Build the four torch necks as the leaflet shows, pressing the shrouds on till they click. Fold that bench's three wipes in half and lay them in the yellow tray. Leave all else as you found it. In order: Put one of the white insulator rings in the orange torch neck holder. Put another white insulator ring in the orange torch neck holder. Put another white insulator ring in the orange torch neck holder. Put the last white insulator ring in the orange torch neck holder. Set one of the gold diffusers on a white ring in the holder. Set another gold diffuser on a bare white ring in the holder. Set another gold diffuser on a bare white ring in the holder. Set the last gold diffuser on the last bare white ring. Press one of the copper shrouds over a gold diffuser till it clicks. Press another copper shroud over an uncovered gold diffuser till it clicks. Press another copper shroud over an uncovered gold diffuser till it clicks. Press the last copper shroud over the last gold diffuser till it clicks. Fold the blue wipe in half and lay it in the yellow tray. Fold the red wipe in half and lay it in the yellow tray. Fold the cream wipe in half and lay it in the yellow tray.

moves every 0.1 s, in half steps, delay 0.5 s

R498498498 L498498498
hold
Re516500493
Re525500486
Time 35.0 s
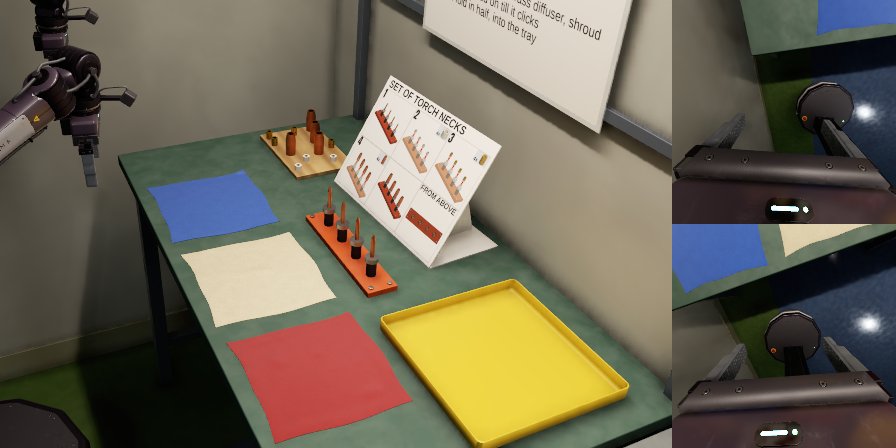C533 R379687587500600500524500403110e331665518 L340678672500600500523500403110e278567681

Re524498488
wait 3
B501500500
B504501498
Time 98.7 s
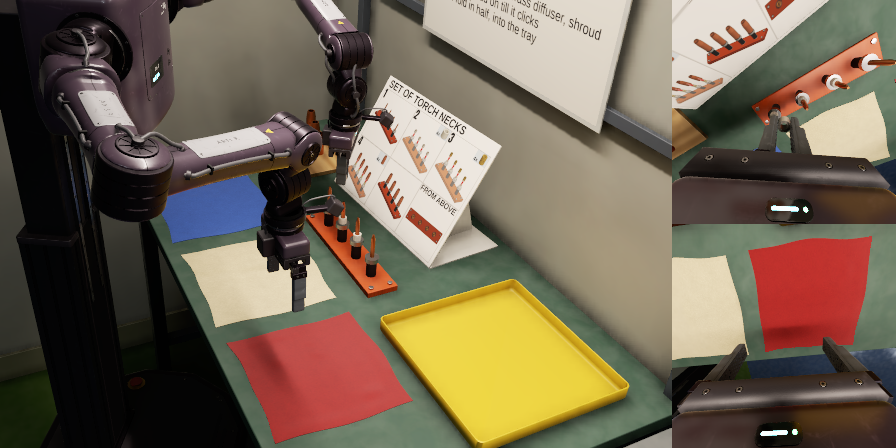C533 R480704517500600500542500409110e434618463 L506705614499600500483500401016e473610675

L529500430
L523500439
L516498458
L508498477
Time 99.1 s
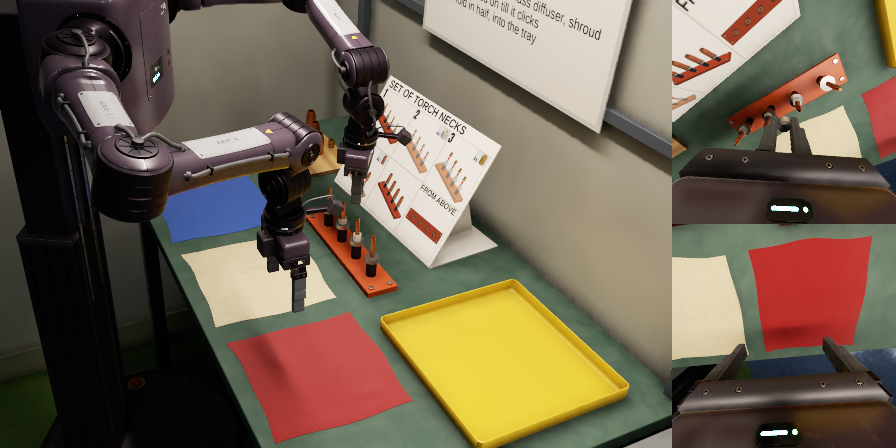C533 R480704517500600500542500409110e434618463 L513705595499600500483500401016e480611656

L501498492
hold
hold
hold
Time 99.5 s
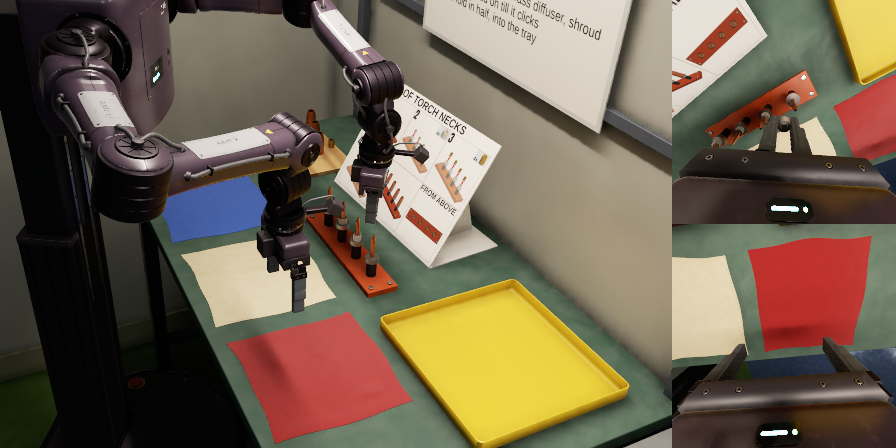C533 R480704517500600500542500409110e434618463 L520706578499600500483500401016e482612636

hold
hold
L497498504
L497500508
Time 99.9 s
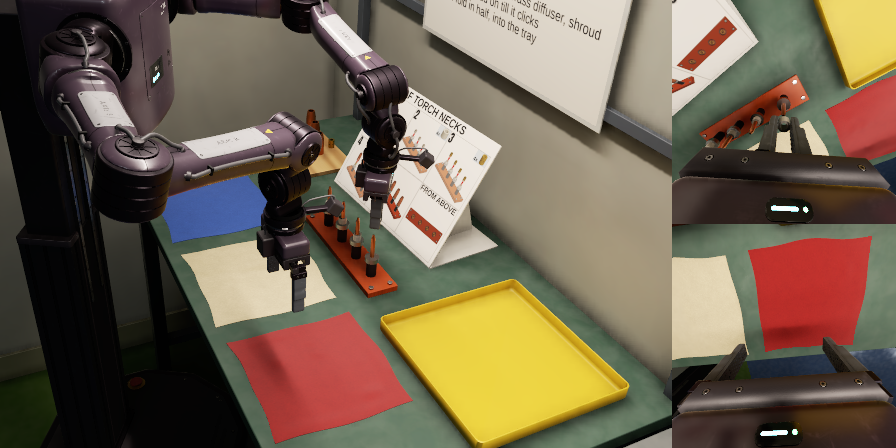C533 R480704517500600500542500409110e434618463 L522706575499600500483500402016e481613632

hold
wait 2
L495504503
L493512505498500498500
L495516505
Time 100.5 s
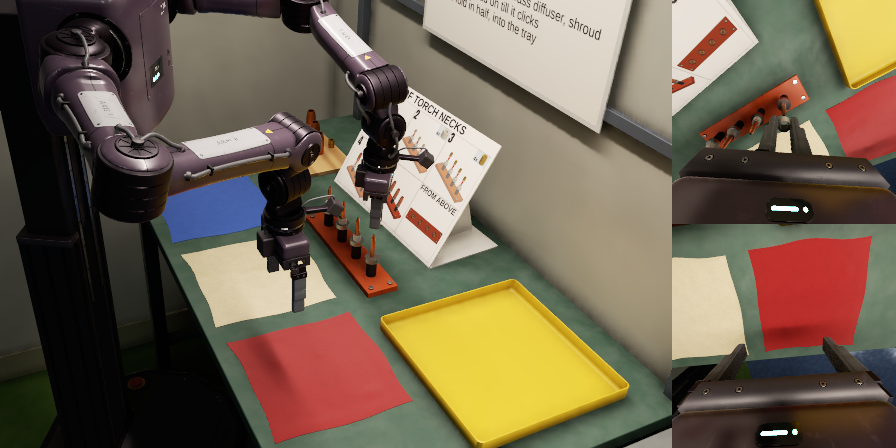C533 R480704517500600500542500409110e434618463 L522706575499600500483500402016e481613633

L497516504
L498514502
L498510502
hold
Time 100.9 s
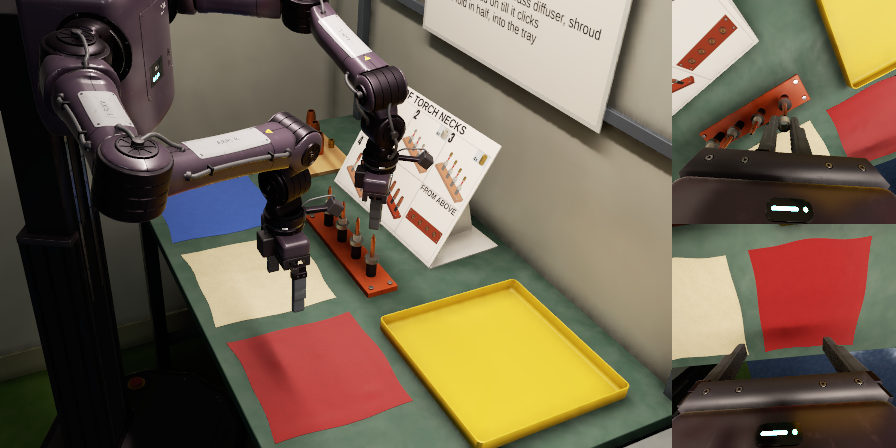C533 R480704517500600500542500409110e434618463 L521707575500600500483500402016e481613633

hold
hold
L497500504
L495504503500502500500
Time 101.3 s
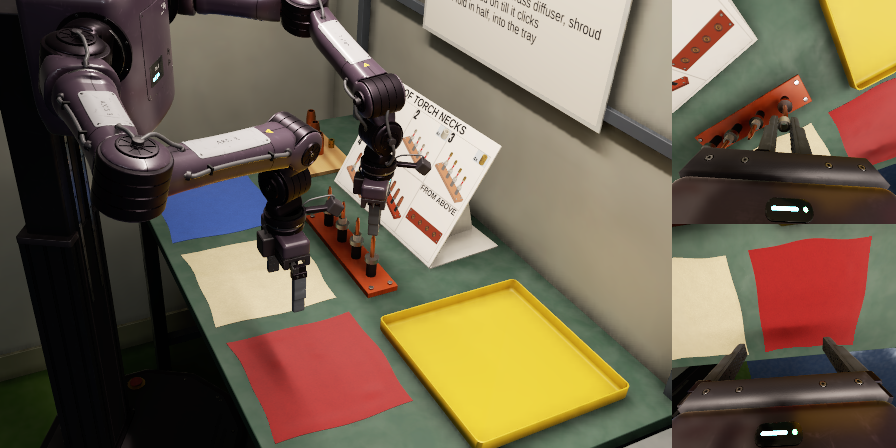C533 R480704517500600500542500409110e434618463 L521711576500600500483500402016e481615633

L495508503
L497510504
L497510504
L498510502
L497510504
L497510504
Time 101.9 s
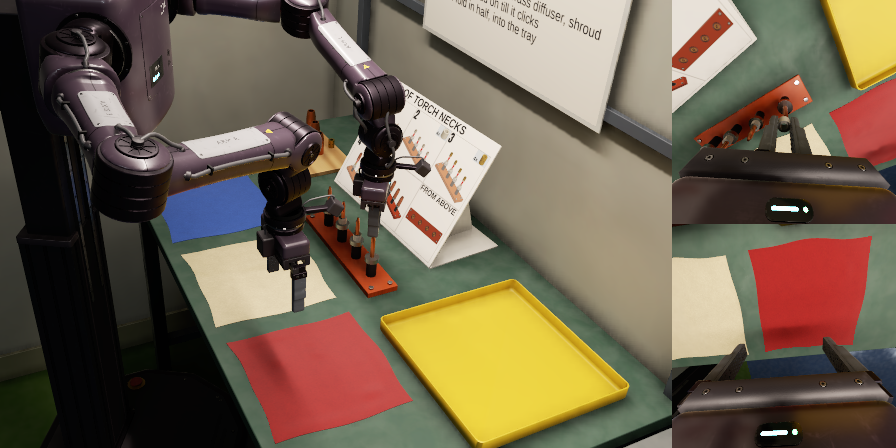C533 R480704517500600500542500409110e434618463 L521711576500600500482500402016e481616633

L497510506
L497510506
L497510506
L497510506
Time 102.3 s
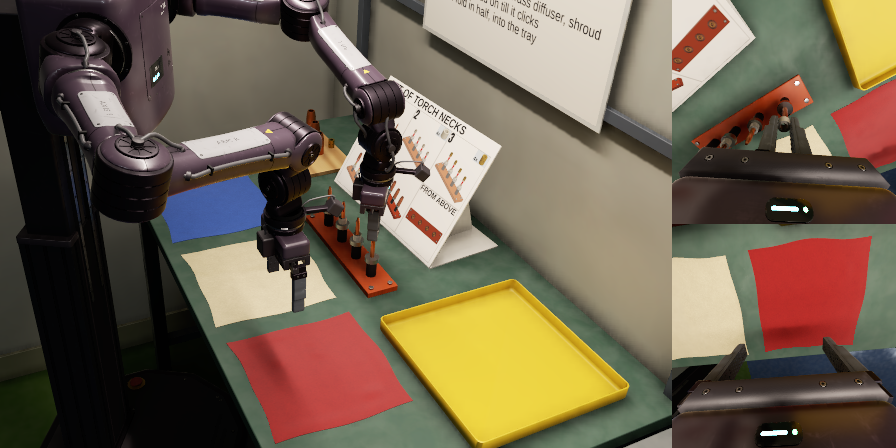C533 R480704517500600500542500409110e434618463 L521714576500600500482500402016e481618633

L497510506502500500500
L497510506
L497510506
L497510506
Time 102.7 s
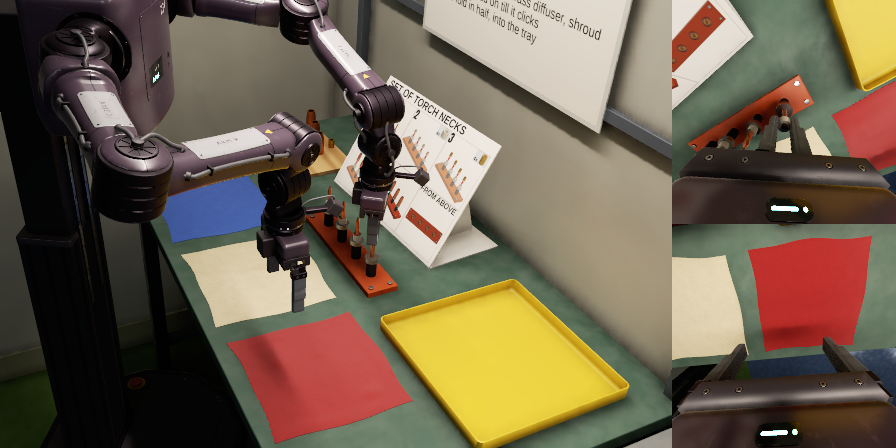C533 R480704517500600500542500409110e434618463 L521716575500600499482499402016e481619632

L499510506
L499510506
L497510506
L497510506
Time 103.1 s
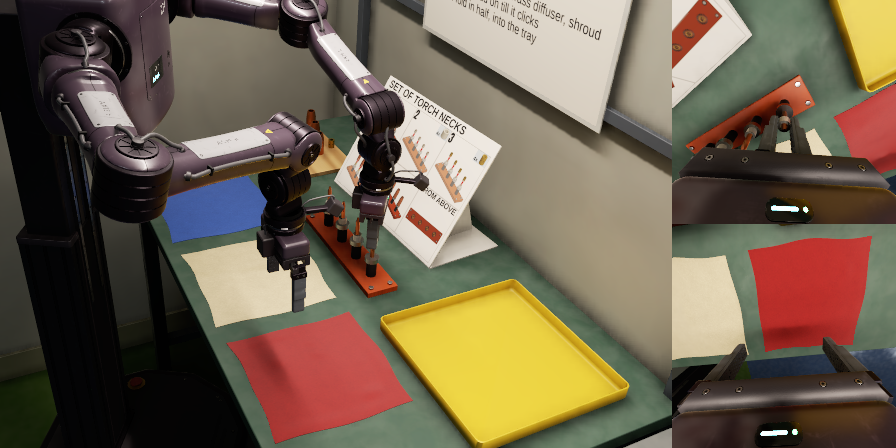C533 R480704517500600500542500409110e434618463 L521719575500600500482500402016e480620631

L497510506
L497510506
L497510506
L497510506
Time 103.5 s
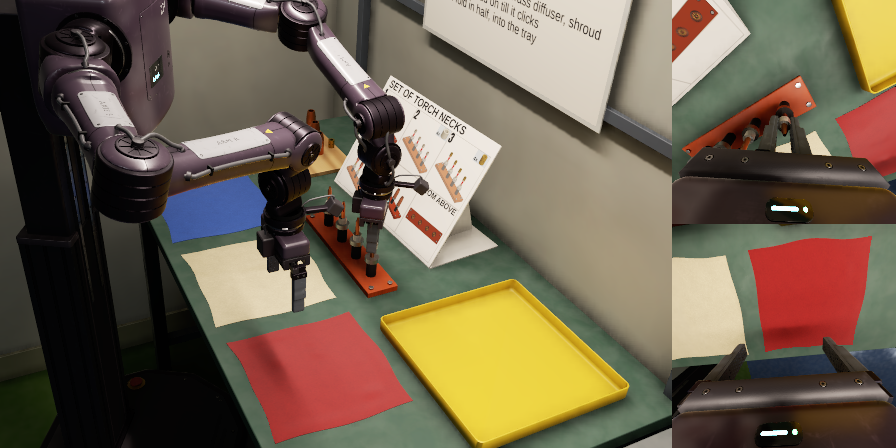C533 R480704517500600500542500409110e434618463 L521721575500600500482500402016e480622630

L499508506
hold
hold
hold
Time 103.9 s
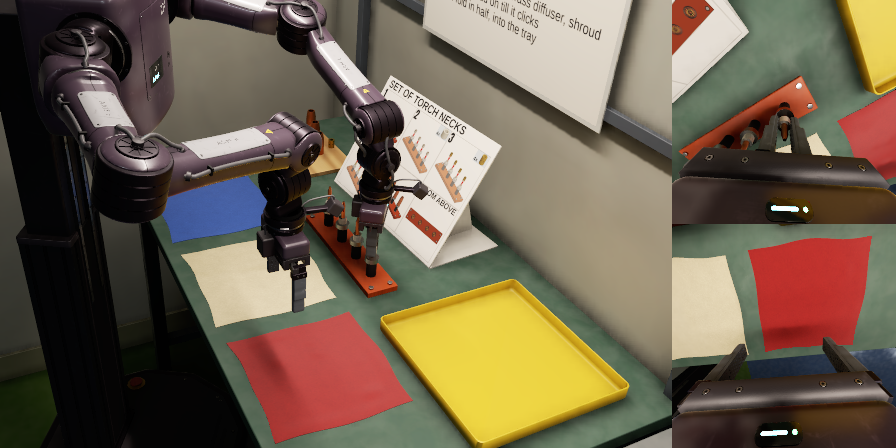C533 R480704517500600500542500409110e434618463 L521724575500600500482500402016e480623630

L497498506500500500511
hold
hold
hold
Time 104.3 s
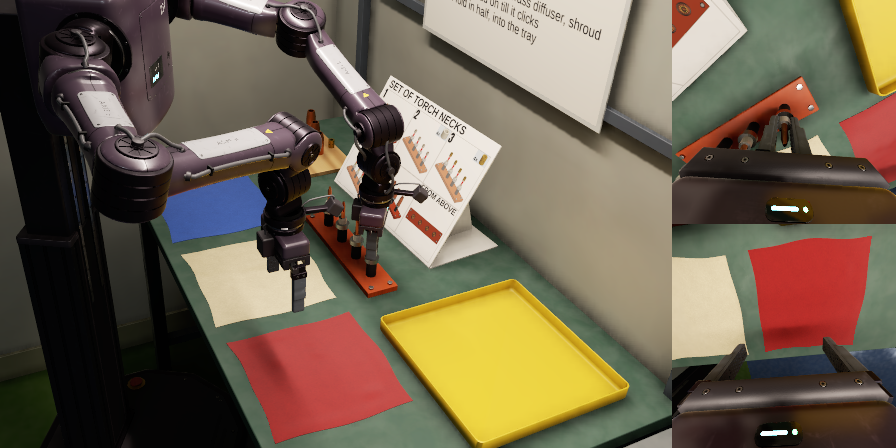C533 R480704517500600500542500409110e434618463 L521725575500600500482500402016e479624629

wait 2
L498492502
L498482502
L498466502e504478501
L498444502e508466503
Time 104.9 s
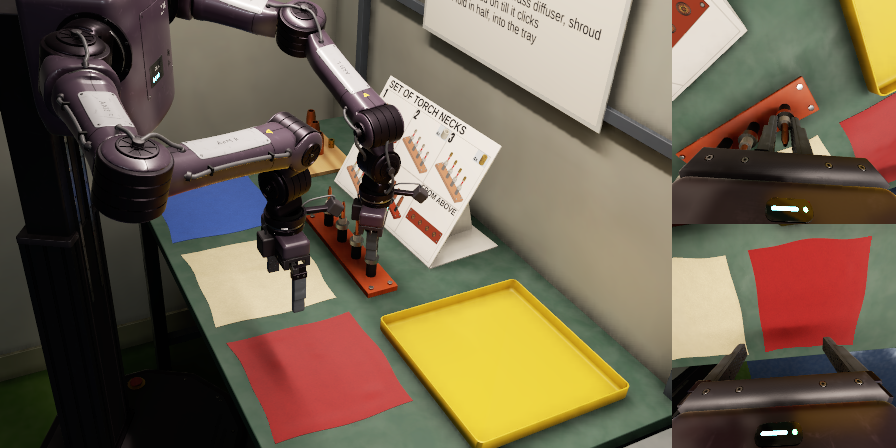C533 R480704517500600500542500409110e434618463 L521725576500600500482500402026e479624629

L495428505e508460514
L492422511
L487436526
L476462553500498500500e504468558
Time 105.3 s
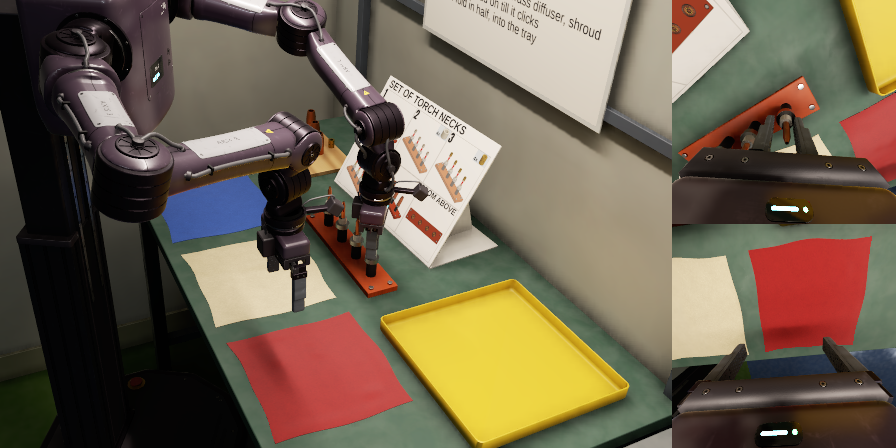C533 R480704517500600500542500409110e434618463 L521723576500600500482500402027e480622630

Re504502503 L468484576e499470575
L464496585e493480582
L462502589
L460502588
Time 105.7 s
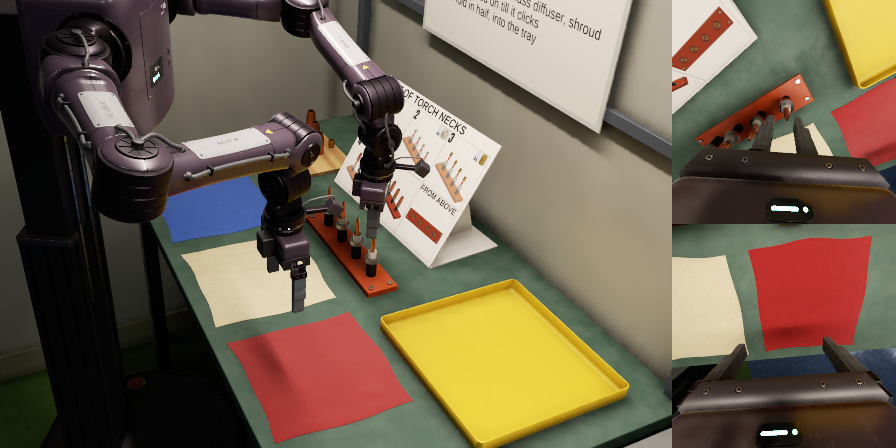C533 R480704517500600500542500409110e434618463 L520709577500600500482500402027e481614635

L462500587
L462500587
L462502587e466490573
L462502587e461494572
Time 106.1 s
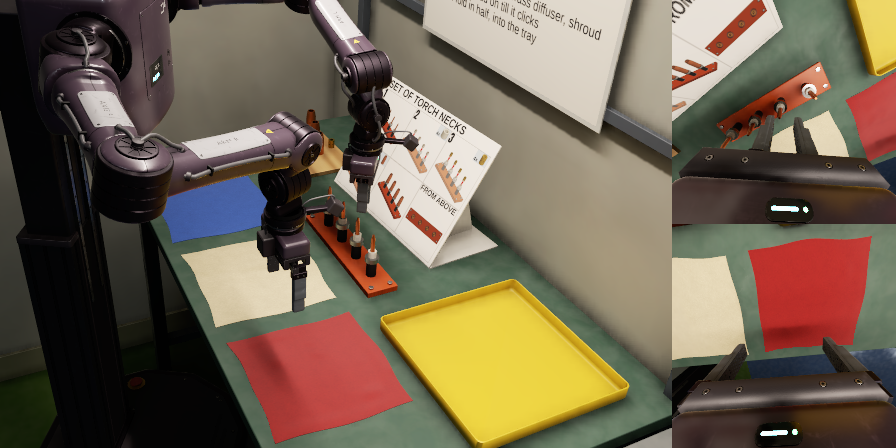C533 R480704517500600500542500409110e434618463 L514704593500600500482500402027e480608657

L464500587e454498573
L464500589e449498570
L462500587e446498563
L460502584e443502559
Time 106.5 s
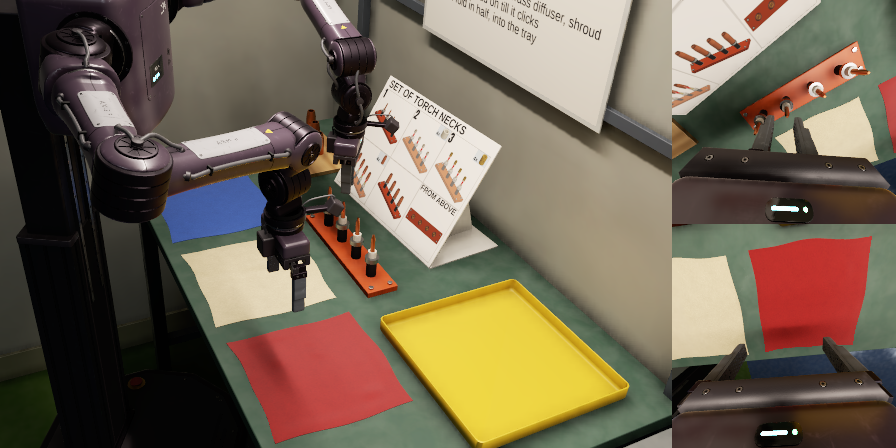C533 R480704517500600500542500409110e434618463 L505705613500600500482500402027e473607676

L462500587e437502556
L462500587
L462502587
L462502585
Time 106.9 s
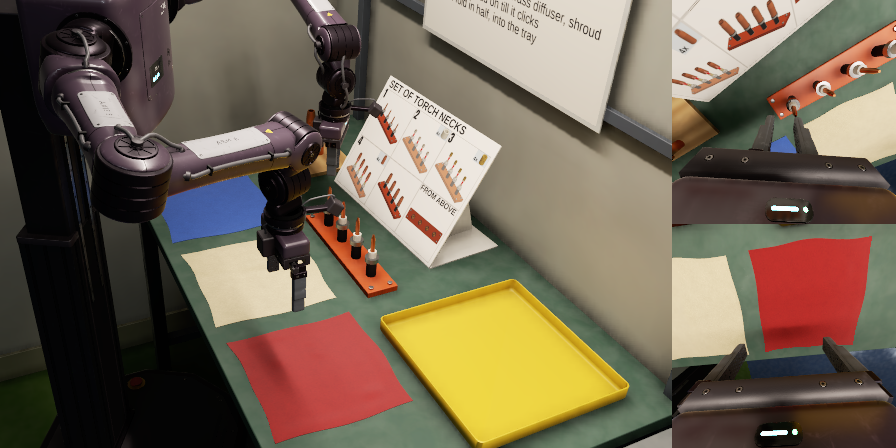C533 R480704517500600500542500409110e434619463 L498705632500600500482500402027e461606692

L462502585
L462504585
L460504584
L458504584
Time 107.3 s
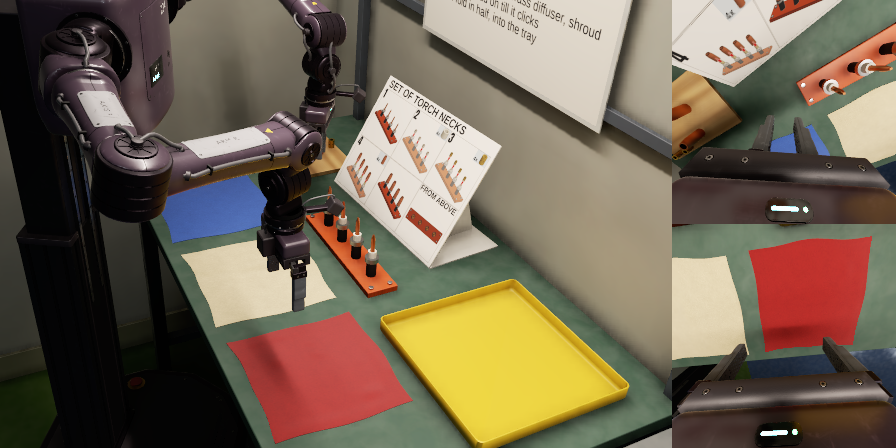C533 R480704517500600500542500409110e434618463 L490705649500600500482500402027e448607703

L458504584
L461504582
L461504582
L461504582
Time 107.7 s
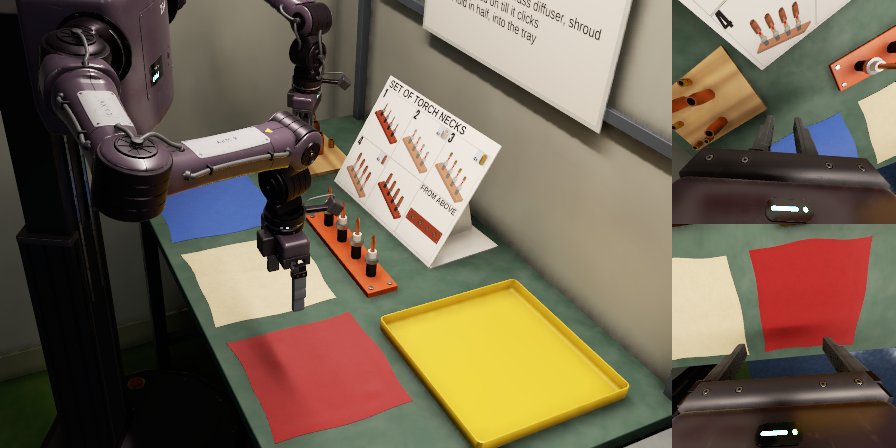C533 R480704517500600500542500409110e434619463 L482706668500600500482500402027e429609712

L461504582
L460504584e448506495
L459506582e454506494
L462508576e467506494
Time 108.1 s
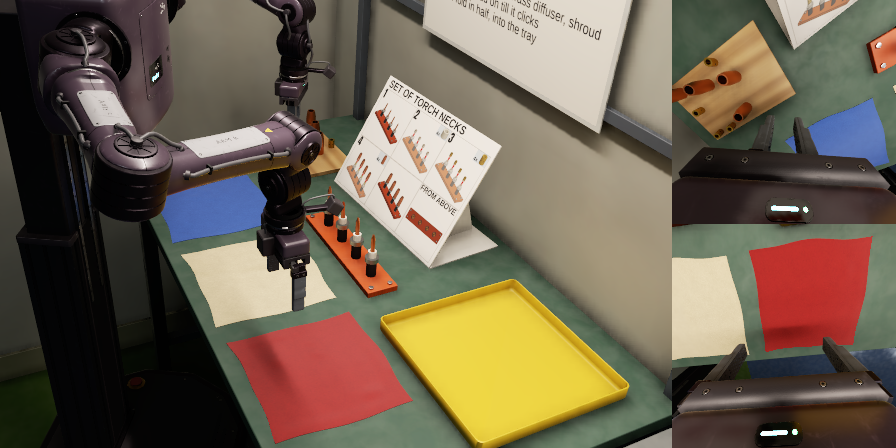C533 R480704517500600500542500409110e434619463 L474708687500600500482500402027e411612715

L469524561
L481550537
L491566517
L497568504
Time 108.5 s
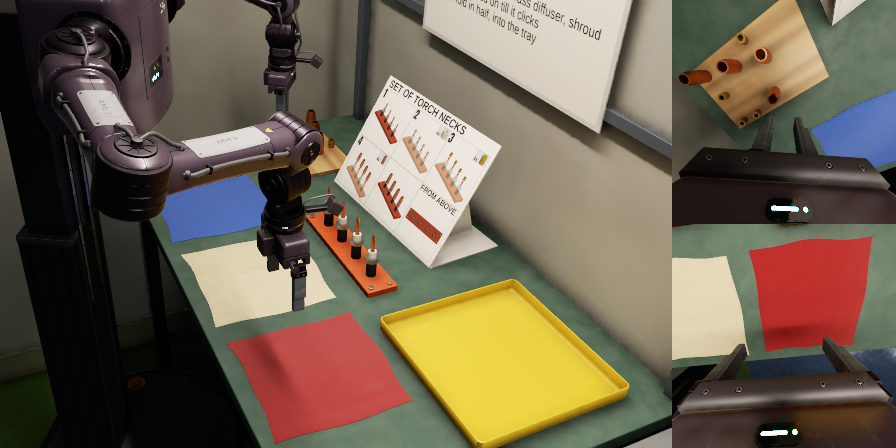C533 R480703517500600500542500409110e434618463 L465709707500600500482500402027e397614715

L498556500
L498536500
L496524497
L496520497e526494503
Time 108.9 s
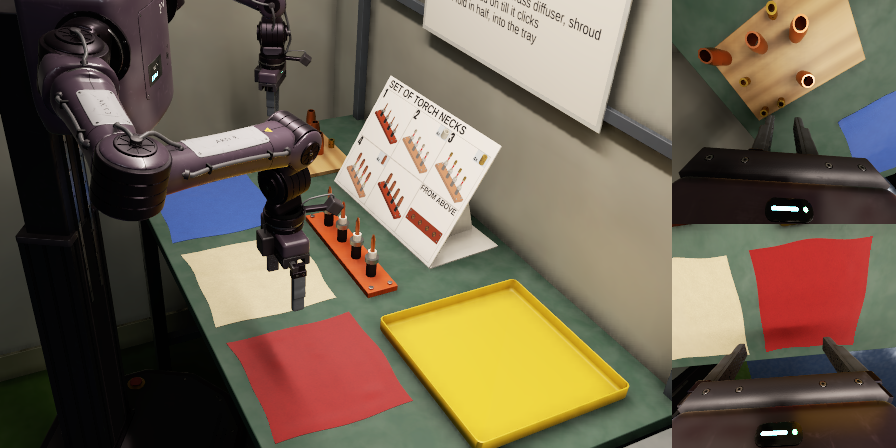C533 R480703517500600500542500409110e434618463 L459716720500600500482500402027e393614714

L498522498e530490503
L498524498
L498520498
L498516498
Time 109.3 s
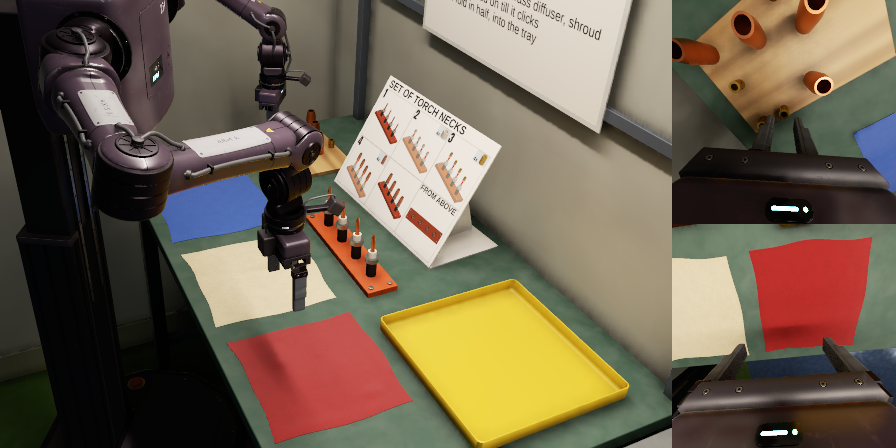C533 R480704517500600500542500409110e434618463 L459728721500600500482500402027e400613715

L498514498
L498508500
L498502500
L498500498
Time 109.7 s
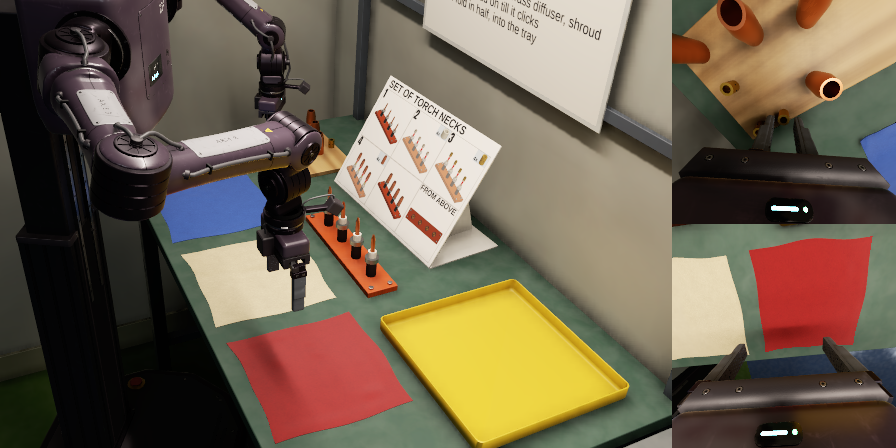C533 R480704517500600500542500409110e434618463 L458734721500600500482500402027e405612715

hold
hold
hold
hold
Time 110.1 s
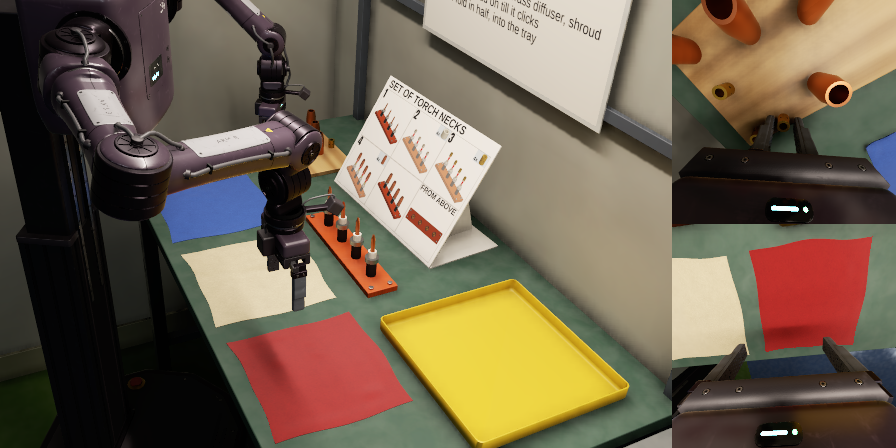C533 R480704517500600500542500409110e434618463 L459737721500600500482500402027e408612715

L499498496
L499496494
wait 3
L502498500500498500497
L506500501
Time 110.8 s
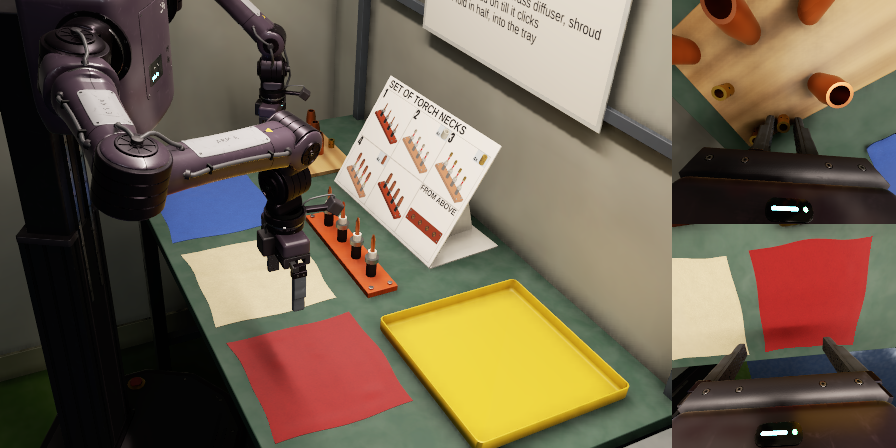C533 R480704517500600500542500409110e434618463 L459738720500600500482500402027e408612715

L504500501
L500498500500500500497
hold
L498498498500500500497
L496498497
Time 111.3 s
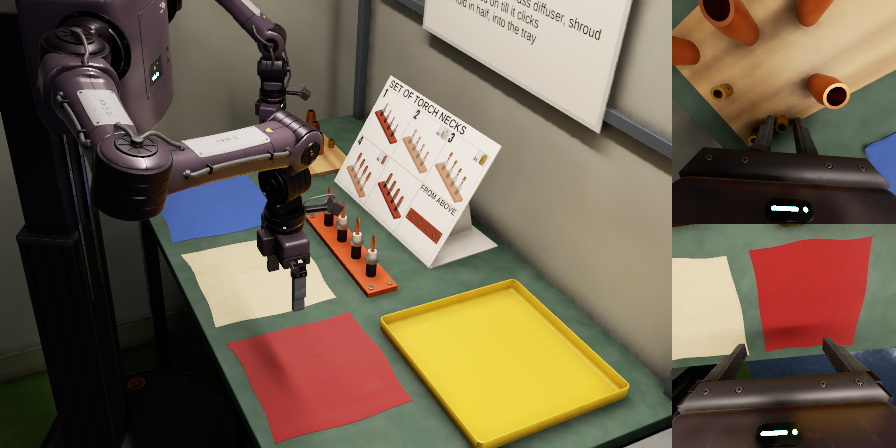C533 R480704517500600500542500409110e434618463 L459737720500600500483500401027e409612715

L496498497500500500497
hold
L498498500500500498497
hold
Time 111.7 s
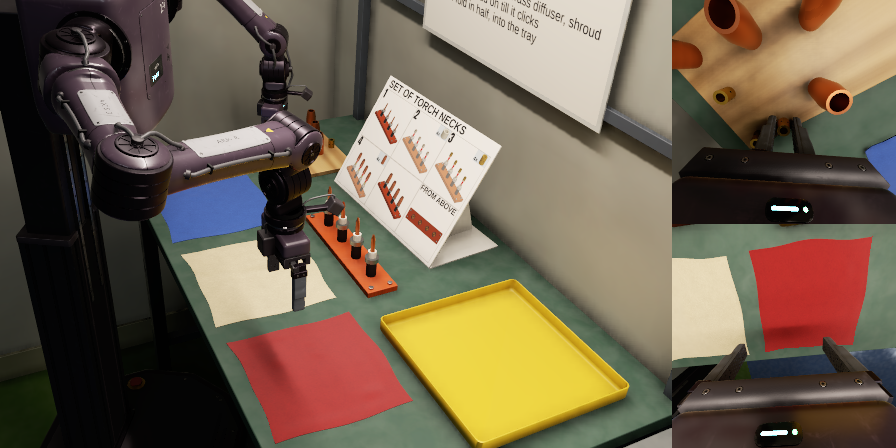C533 R480704517500600500542500409110e434618463 L460738721500600500483500401022e410612715

hold
hold
hold
hold
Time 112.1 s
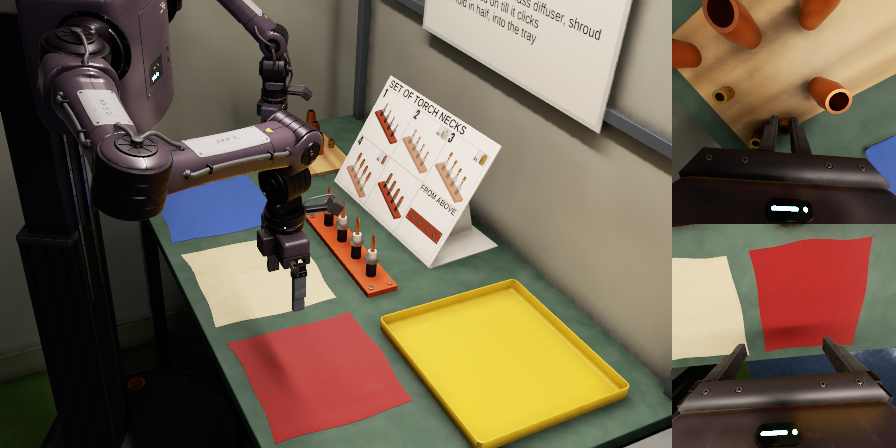C533 R480704517500600500542500409110e434618463 L460738721500600500483500401016e410612715

L498488498
L498474498e491494503
L498454498e477490502
L498436500
L498422498
L499416494
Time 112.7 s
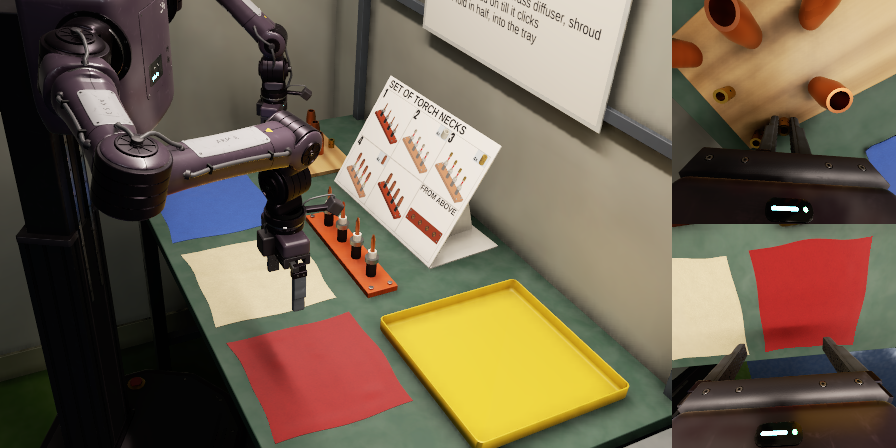C533 R480704517500600500542500409110e434618463 L460738721500600500483500401015e409612715

L506426481
L515442462
L525462440500502502500
L532480424
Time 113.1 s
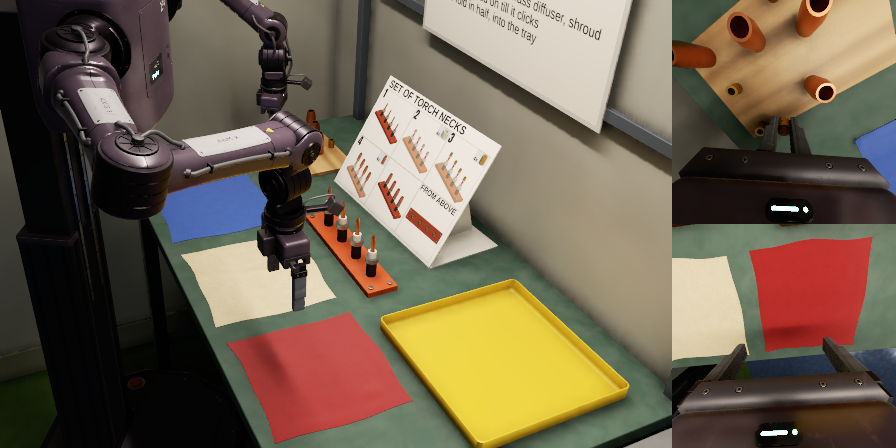C533 R480704517500600500542500409110e434618463 L460728721501600500483500401015e403610715

L535486417
L534486415
L534486415
L531486416
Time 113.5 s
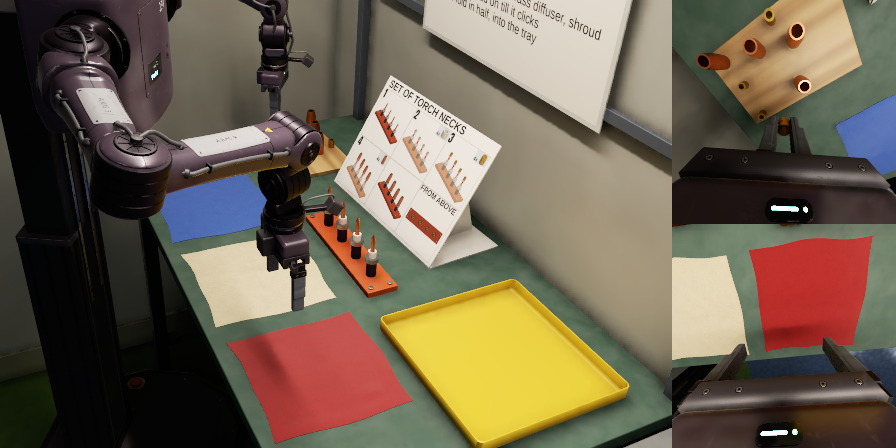C533 R480703517500600500542500409110e434618463 L461712717501600500483500401015e395609714

L533486417
L533488417
L533488417
L533486417
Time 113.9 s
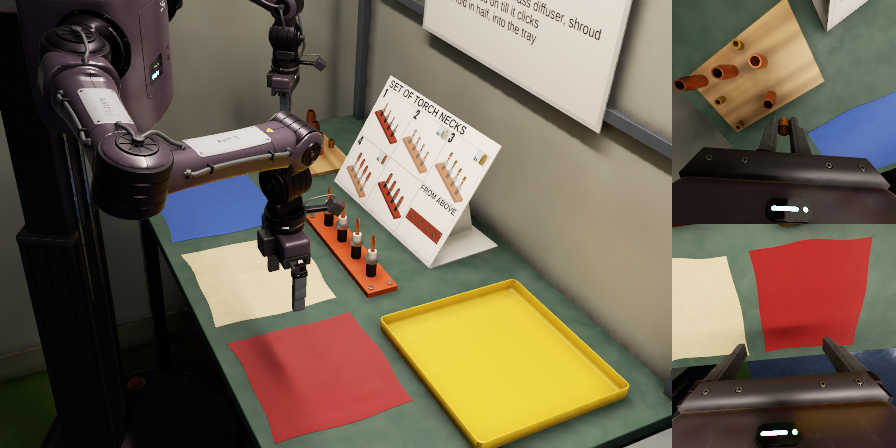C533 R480704517500600500542500409110e434618463 L470709699500600500482500402015e404610715

L533486419
L533486417
L531492416
L529498416e585502458
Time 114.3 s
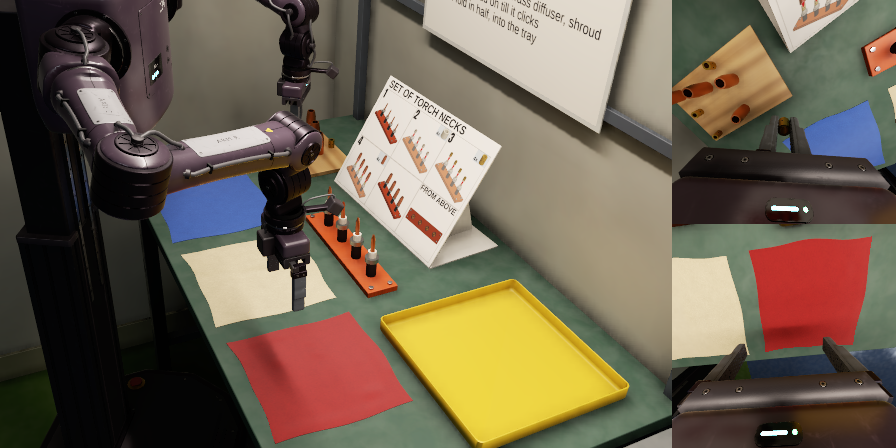C533 R480704517500600500542500409110e434618463 L477706681500600500483500402015e418610714

L525500415500502500500e584502450
L524500413e579502447
L522502412e576498441
L524502415e573490436
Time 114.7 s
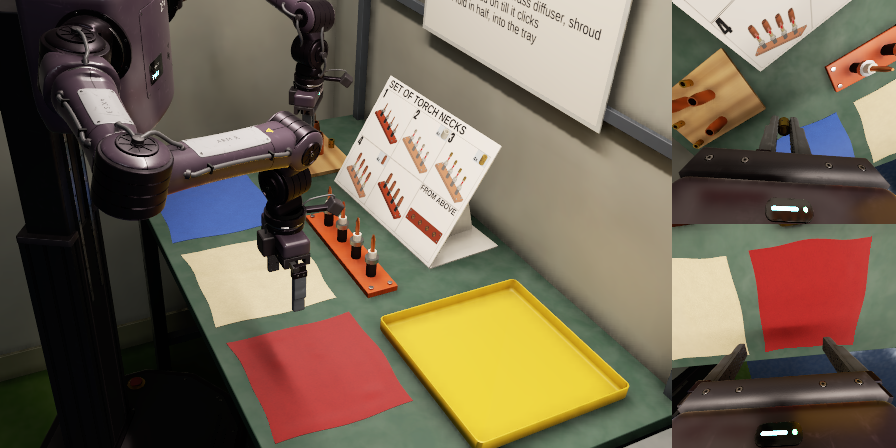C533 R480704517500600500542500409110e434618463 L485704662500600500482500402015e435611710

L522504425
L520502436
L512500455
L505500474
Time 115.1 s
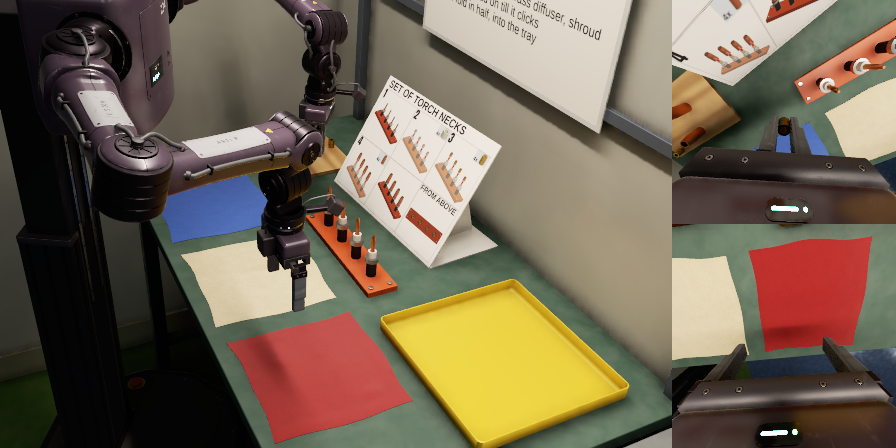C533 R480704517500600500542500409110e434619463 L492704643500600500482500402015e452612700

L500500490
hold
hold
L500498500
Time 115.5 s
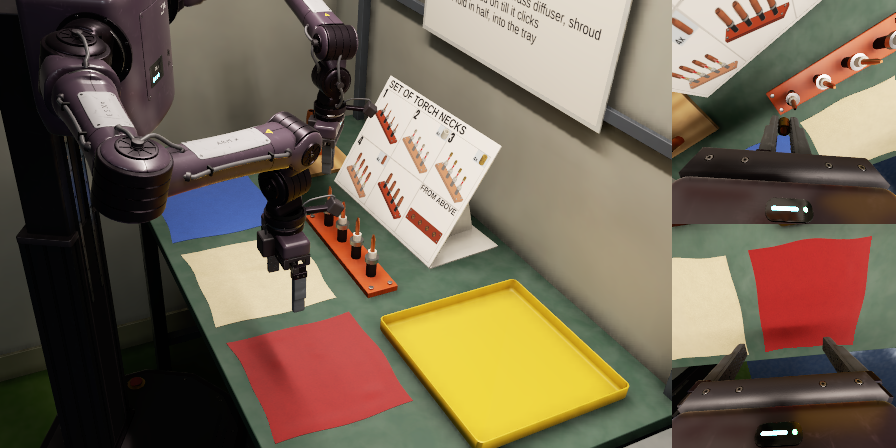C533 R480704517500600500542500409110e434619463 L497705626500600500482500402015e465611687

hold
hold
hold
hold
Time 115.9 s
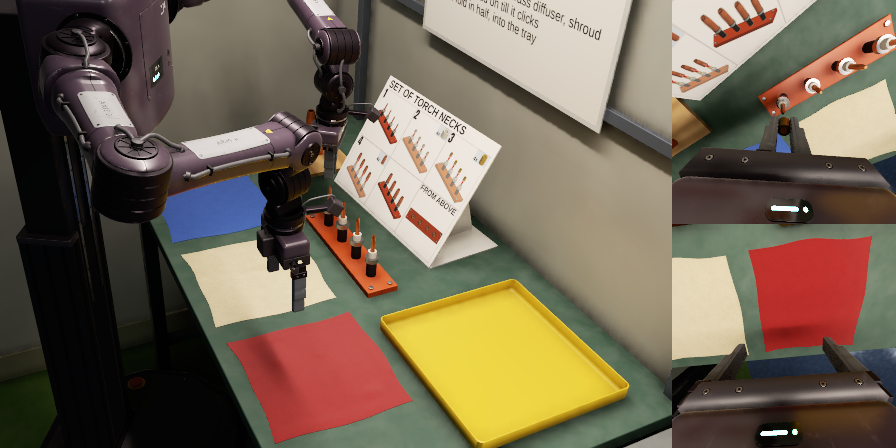C533 R480704517500600500542500409110e434619463 L498705622500600500482500402015e467612684

hold
L497500506
hold
hold
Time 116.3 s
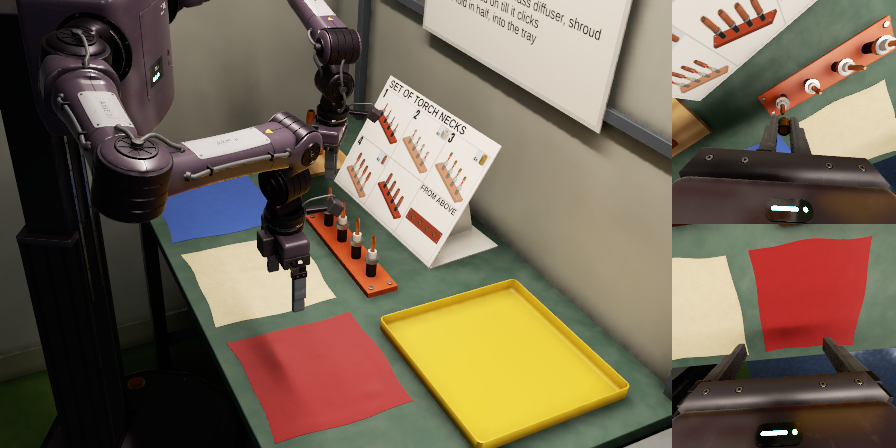C533 R480704517500600500542500409110e434619463 L498705622500600500482500402015e468612684

hold
L498506502
L498514502
L498518502
L498520502
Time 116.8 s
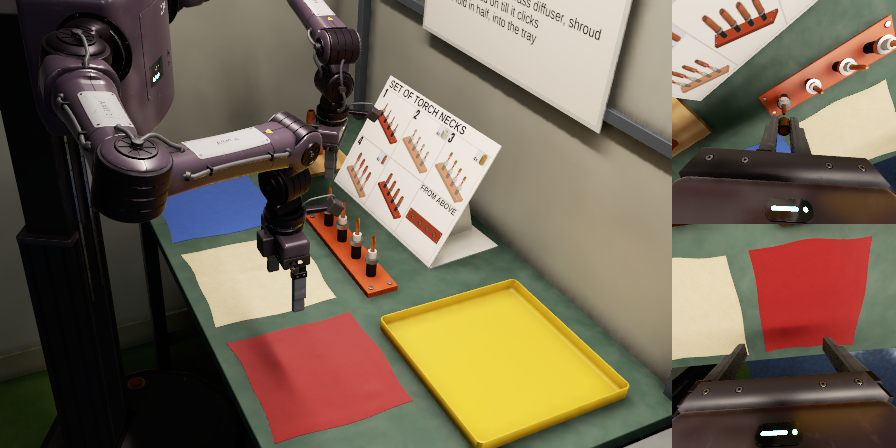C533 R480704517500600500542500409110e434619463 L498705622500600500482500402015e467612685

L498516500
L498510500
L498504502
hold
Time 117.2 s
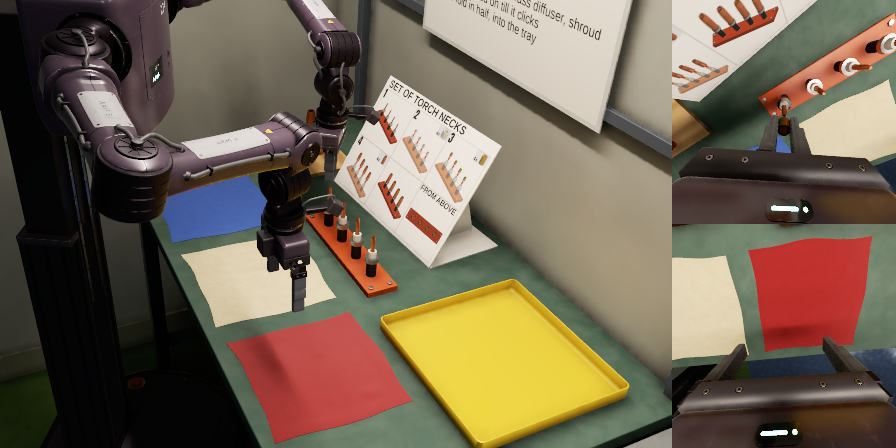C533 R480704517500600500542500409110e434619463 L498707623500600500482500402015e467613684

L498498502500498500500
hold
hold
L498500500
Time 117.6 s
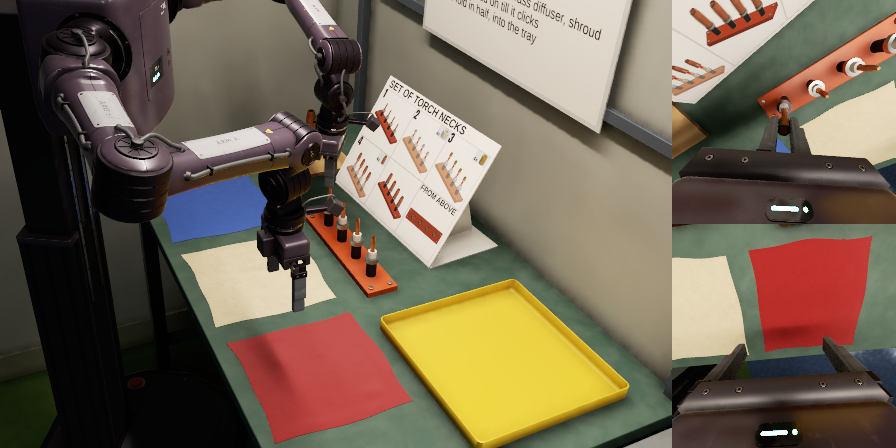C533 R480704517500600500542500409110e434619463 L498711623500600500482500402015e468614684

L498504500
L500508502
L500508502
L498508500
L496508499
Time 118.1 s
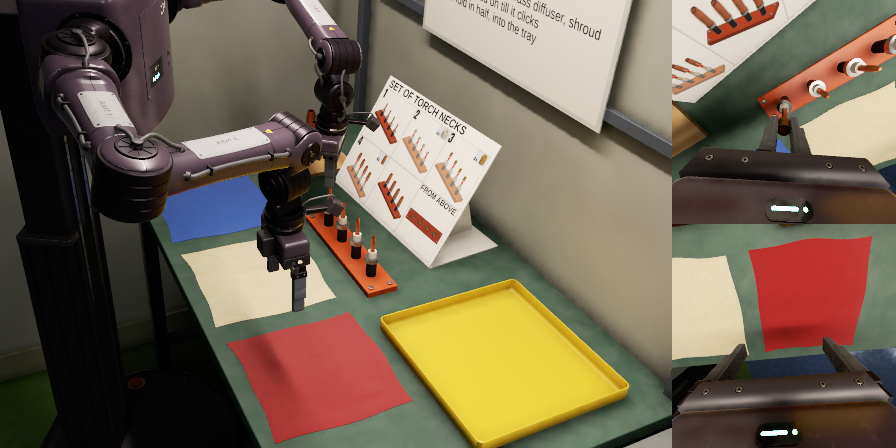C533 R480704517500600500542500409110e434619463 L498711623500600500482500402015e468615684

L498510500
L498510502
L498510502
L498508502e506500491
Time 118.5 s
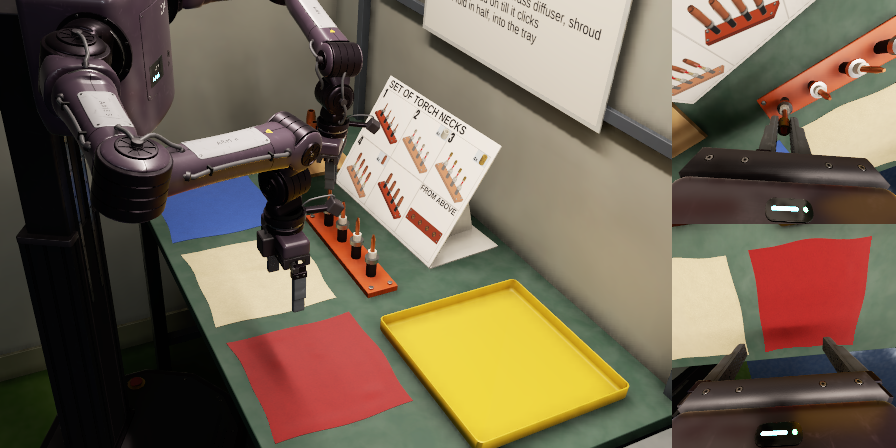C533 R480704517500600500542500409110e434619463 L499713623500600500483500402015e468616683

L498508502
L500508502
L498510502
L498510502
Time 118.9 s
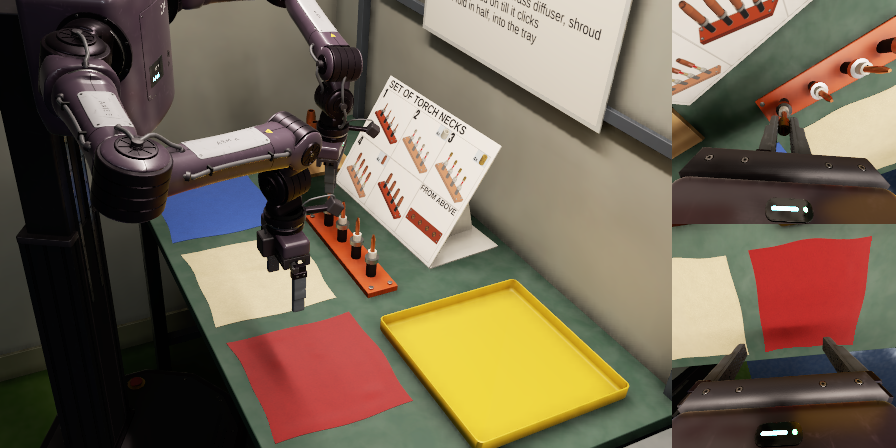C533 R480704517500600500542500409110e434619463 L498715623499600500482500402015e468617683

L498510502
L498508502
L498508502
L498510502
